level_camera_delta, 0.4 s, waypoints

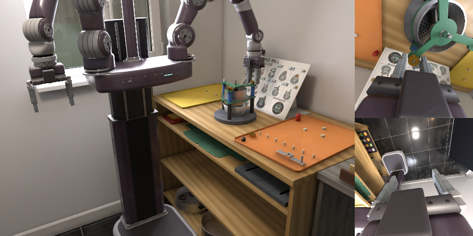R -400 272 871, 0 100 0, -88 0 -47, 94. L 365 380 1448, 1 100 0, -59 1 80, 38. Base. Camera 572, -2 36 93, 100 5 0

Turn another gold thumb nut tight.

R500500500 L500500500499402500500 B499500500
